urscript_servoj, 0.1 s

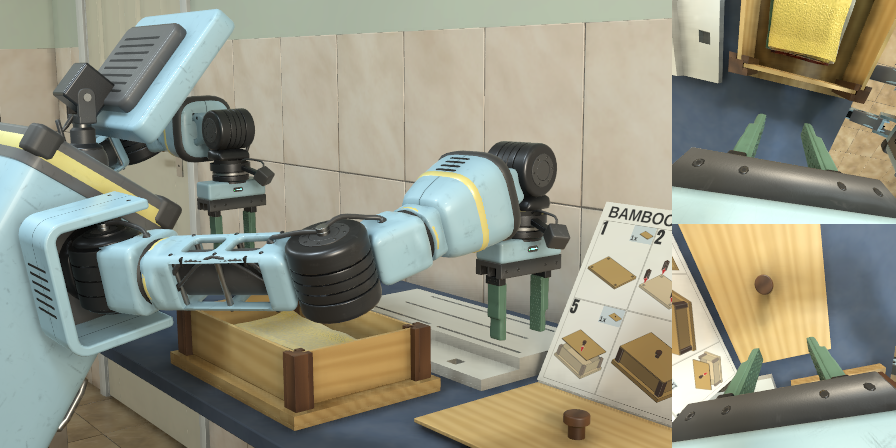R joints 133 69 -81 75 -92 109 -85, 516 -556 144, -2 -1 -100, -100 -1 2, 62. L joints 146 21 -89 108 113 -92 -2, 420 34 172, 1 -1 -100, -100 0 -1, 50. Torso joints 298. Base. Camera -398 -1457 503, 56 81 -17, 82 -57 -2
servoj([2.3277, 1.2090, -1.4222, 1.3065, -1.6027, 1.8939, -1.4814]) # right
rq_move(110) # right
servoj([2.5564, 0.3605, -1.5474, 1.8811, 1.9639, -1.6009, -0.0353]) # left
rq_move(139) # left
set_torso([0.298])
set_base([0.000, 0.000, 0.0000])

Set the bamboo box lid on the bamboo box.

servoj([2.3070, 1.1872, -1.4269, 1.1525, -1.6520, 1.8577, -1.6212]) # right
servoj([2.5637, 0.4331, -1.5292, 1.9515, 1.9804, -1.6178, -0.0306]) # left
rq_move(132) # left
